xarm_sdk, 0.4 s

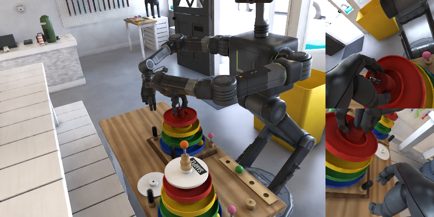R 480 -274 202, 0 0 -100, 40 92 0, 49, tips 15 15 124, 23 79 125, 6 79 125, -10 41 66, -21 39 60. L 400 -114 221, 0 0 -100, 93 38 0, 44, tips 16 -17 124, 24 -75 125, 6 -76 126, -10 -43 56, -22 -41 51. Base. Camera 889 880 845, -33 -82 -48, -90 42 -10
right.set_servo_cartesian([479.8, -274.4, 202.4, 179.8, 0.1, 156.4])
right.set_gripper_position(437)
right.move_thumb(15.1, 14.6, 124.4)
right.move_index(23.4, 78.7, 125.5)
right.move_middle(6.0, 79.2, 125.3)
right.move_ring(-9.9, 40.7, 66.0)
right.move_little(-21.0, 38.7, 59.5)
left.set_servo_cartesian([400.5, -113.9, 221.4, 179.9, 0.2, 112.3])
left.set_gripper_position(386)
left.move_thumb(15.9, -16.9, 124.4)
left.move_index(24.4, -74.9, 125.4)
left.move_middle(5.8, -76.1, 125.7)
left.move_ring(-9.9, -43.4, 55.6)
left.move_little(-21.8, -41.5, 51.0)
base.move(0.0, 0.0, 0.0)

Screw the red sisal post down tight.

right.set_servo_cartesian([479.9, -273.3, 202.9, 179.9, 0.1, 156.4])
right.move_thumb(15.2, 14.6, 124.3)
right.move_index(23.4, 78.2, 125.4)
right.move_middle(6.0, 79.6, 125.2)
right.move_ring(-10.1, 40.4, 66.2)
right.move_little(-21.4, 38.7, 59.7)
left.set_servo_cartesian([399.8, -112.8, 221.6, 179.8, 0.1, 162.0])
left.set_gripper_position(435)
left.move_thumb(14.9, -14.6, 124.4)
left.move_index(23.4, -78.8, 125.5)
left.move_middle(5.8, -77.5, 125.6)
left.move_ring(-9.8, -40.5, 63.0)
left.move_little(-21.5, -39.7, 56.8)
base.move(-0.1, 0.2, 0.0)
